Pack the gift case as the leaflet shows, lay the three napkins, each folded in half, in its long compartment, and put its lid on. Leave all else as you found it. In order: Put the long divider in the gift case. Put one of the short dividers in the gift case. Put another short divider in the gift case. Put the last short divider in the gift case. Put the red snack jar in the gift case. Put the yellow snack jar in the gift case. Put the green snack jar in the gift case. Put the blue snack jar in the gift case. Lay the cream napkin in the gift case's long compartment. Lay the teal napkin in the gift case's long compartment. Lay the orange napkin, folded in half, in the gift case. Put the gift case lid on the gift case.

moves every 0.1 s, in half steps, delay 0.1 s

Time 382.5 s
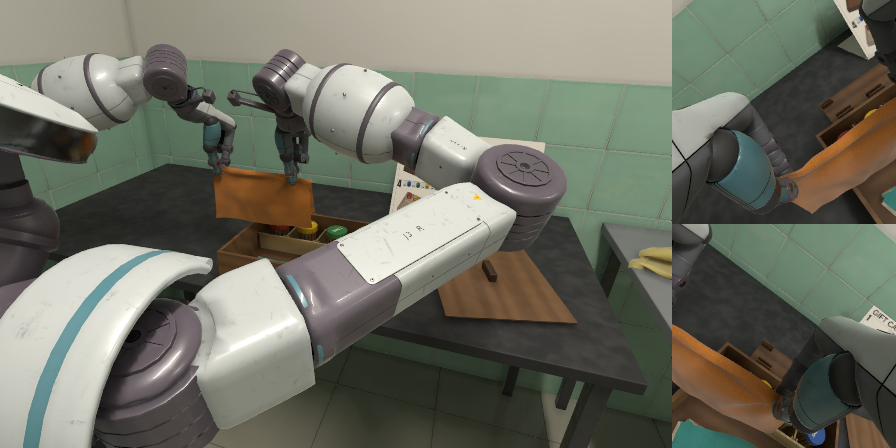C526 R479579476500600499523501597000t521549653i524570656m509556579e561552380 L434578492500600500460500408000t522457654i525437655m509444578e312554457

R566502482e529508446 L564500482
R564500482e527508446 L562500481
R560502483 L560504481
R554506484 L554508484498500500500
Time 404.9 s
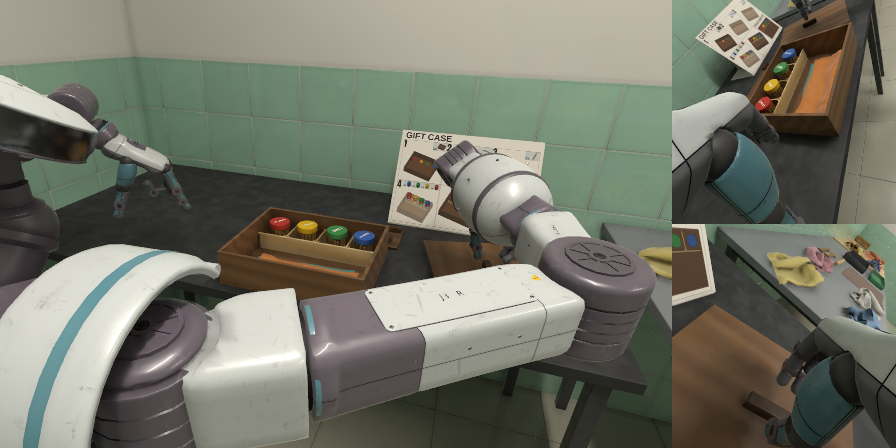C526 R597622465500600500600500494041t522526653i530588655m506588654e575571351 L400594466500600500407500463084t521514652i521373654m509446593e270573431

R501526504i500497500m500499500
R498524500t500511498i500492498m500496499
R498522500t499500500i500500499m500500501
R500522500t499498500i500503500m500501500
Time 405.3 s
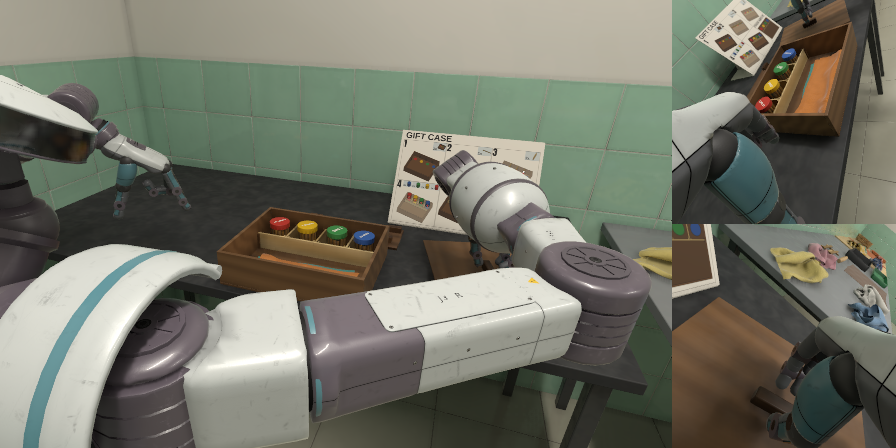C526 R597627466500600500600500494029t522534652i530581654m506585654e575573352 L400594466500600500407500463084t521514652i521373654m509446593e270573431

R500522500
R500518500
R500512500
hold
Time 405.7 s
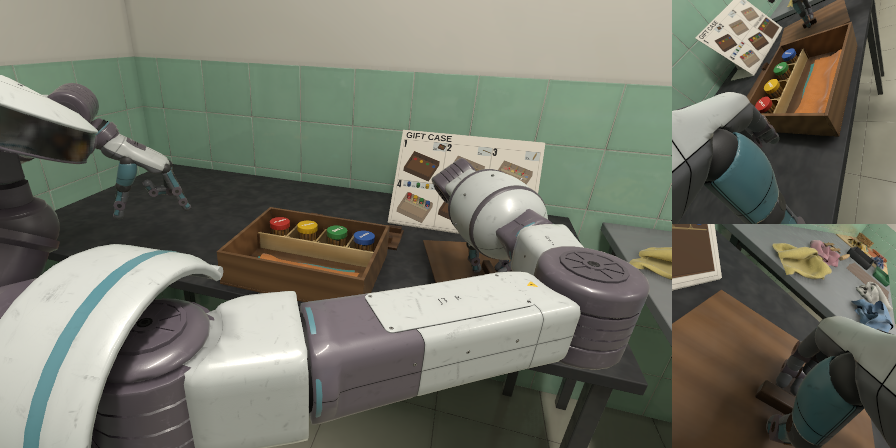C526 R597631466500600500600500494036t521530653i530586654m506586654e575574352 L400594466500600500407500463084t521514652i521373654m509446593e270573431

hold
Rt500501500m500499500
Rt500504500i500497500m500496500
hold
Rt500504500i500496500m500496500
